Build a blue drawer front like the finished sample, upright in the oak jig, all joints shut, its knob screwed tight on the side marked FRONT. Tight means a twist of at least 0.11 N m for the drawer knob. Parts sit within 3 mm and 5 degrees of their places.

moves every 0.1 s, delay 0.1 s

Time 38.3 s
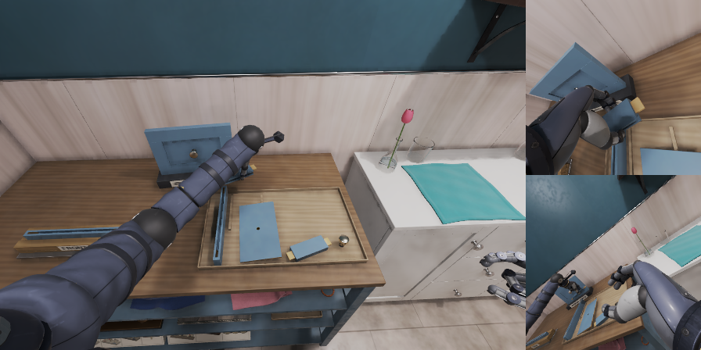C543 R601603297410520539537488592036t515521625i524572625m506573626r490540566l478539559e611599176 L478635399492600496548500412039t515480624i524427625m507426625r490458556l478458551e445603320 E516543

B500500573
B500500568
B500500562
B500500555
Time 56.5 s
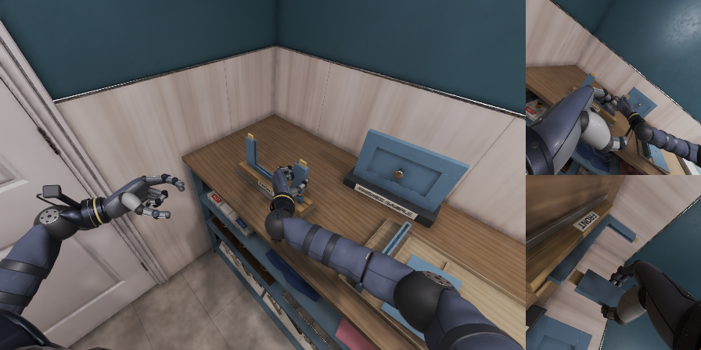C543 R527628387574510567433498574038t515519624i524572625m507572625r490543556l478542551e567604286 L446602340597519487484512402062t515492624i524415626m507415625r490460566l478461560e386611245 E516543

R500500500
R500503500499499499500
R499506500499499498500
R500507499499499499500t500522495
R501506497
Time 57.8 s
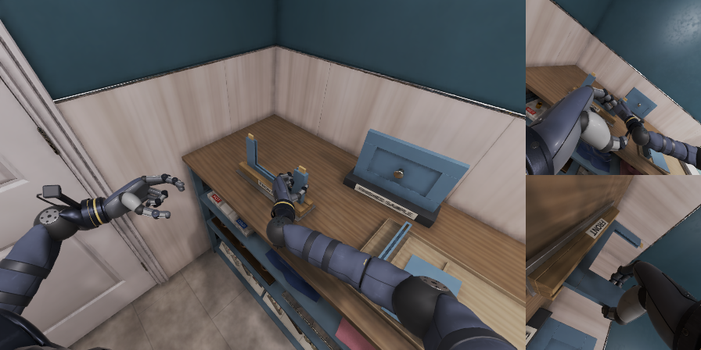C543 R527635386573510568432500573038t514519624i524572625m506572625r490543556l478542551e566606285 L446602340597519487484512402062t515492624i524415626m507415625r490460566l478461560e386611245 E516543

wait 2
Rt501517497i499491498m500493498
Rt500506499i500497499m500497499
Rt500499500i500501500m500501500
Rt500498500i500502500m500502500
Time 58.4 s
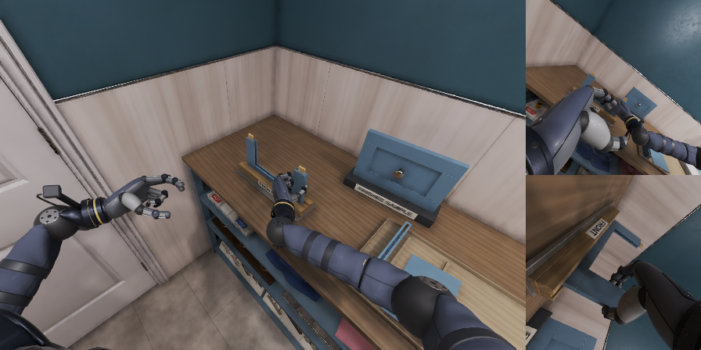C543 R527635387573509568432500573039t514518624i523572625m506572625r490543556l478542551e566606285 L446602340597519487484512402062t515492624i524415626m507415625r490460566l478461560e386611245 E516543

Rt500497500i500503500m500504500
Rt501497500i500504500m500504500
Rt501495500i500507500m500507500r500498504l501498502
Rt501497500m500505500l501498506
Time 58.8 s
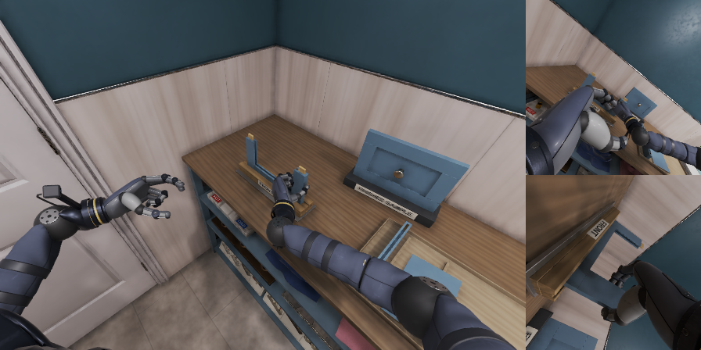C543 R527635386573510568432500573045t514515624i524575625m506576625r490543556l478542551e566606285 L446602340597519487484512402062t515492624i524415626m507415625r490460566l478461560e386611245 E516543

Rr500498507l500499504
Rr500500504l500499503
R499499499t500497500i500504500m500504500r500500504l500500502
R493498493t500496500r500500502
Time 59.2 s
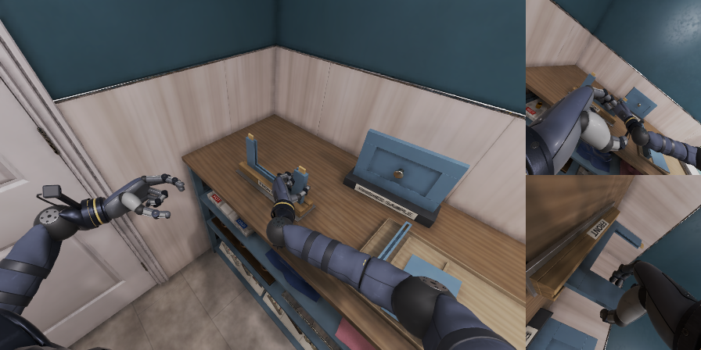C543 R527635386573510568432500573054t515512624i524581625m506581625r490541562l478540556e566606285 L446602340597519487484512402062t515492624i524415626m507415625r490460566l478461560e386611245 E516543

R486497487r500500502l500500502
R479492481r500500502e496502499
R476486478l500500502e496501500
R480474482r500499501e499498502
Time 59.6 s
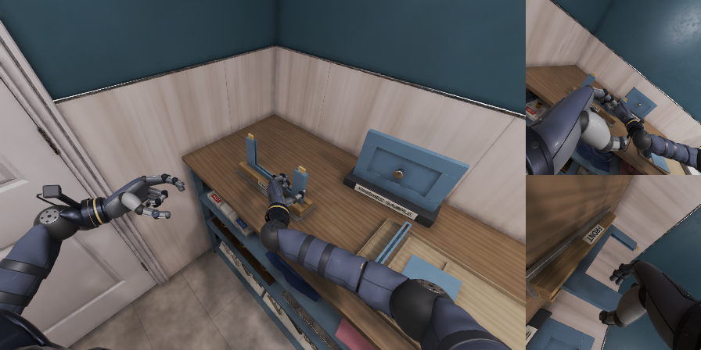C543 R523634383573510568432500573061t515508624i524585625m507585625r490541564l478539558e565607284 L446602340597519487484512402062t515492624i524415626m507415625r490460566l478461560e386611245 E516543

R486465487r500499501l501500501e501494504
R490460491e502491507
R492463492e503486511
R494471494e503482512
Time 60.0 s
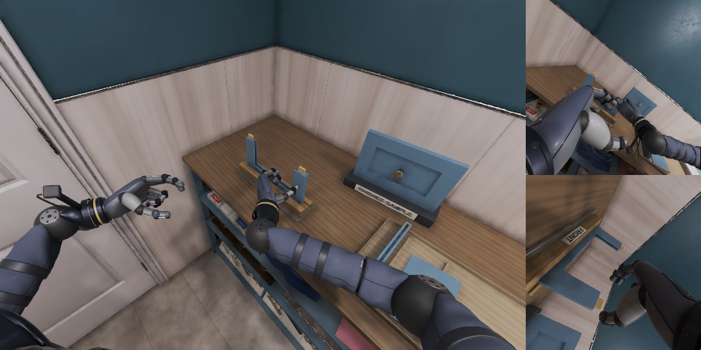C543 R514620375572510568431500573062t515508624i524585625m507585625r490540566l479539560e565605286 L446602340597519487484512402062t515492624i524415626m507415625r490460566l478461560e386611245 E516543

R495480496e501486509
R497489498
hold
hold
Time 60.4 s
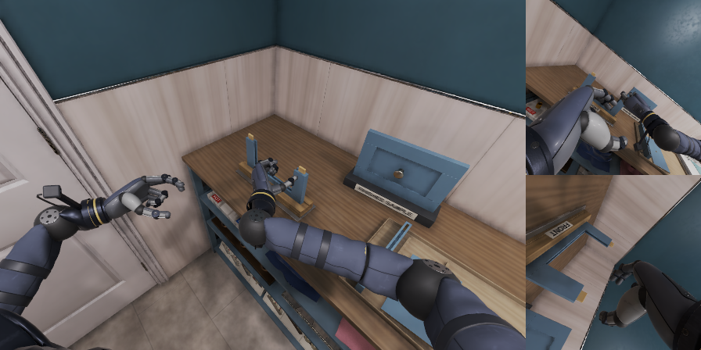C543 R512610373572510568431501573062t515508624i524585625m507585625r490540566l479539560e566600290 L446602340597519487484512402062t515492624i524415626m507415625r490460566l478461560e386611245 E516543

hold
B500500498
B500500490
B500500478
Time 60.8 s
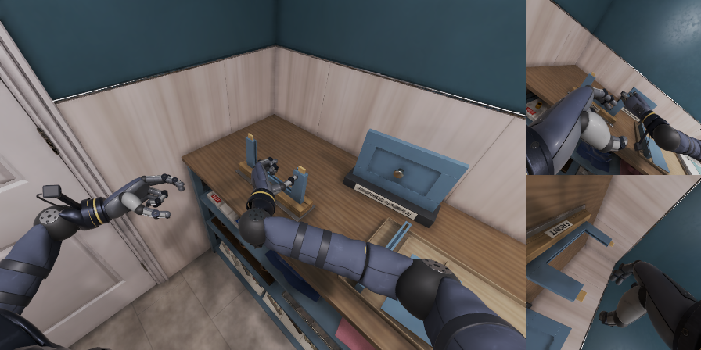C543 R512610373573510568432500573062t515508624i524585625m507585625r490540566l479539560e566600290 L446602340597519487484512402062t515492624i524415626m507415625r490460566l478461560e386611244 E516543

R502500500 L502500500 B500500465
R503500500 B500500455
R503500500 B500500445
R502500499 B500500438
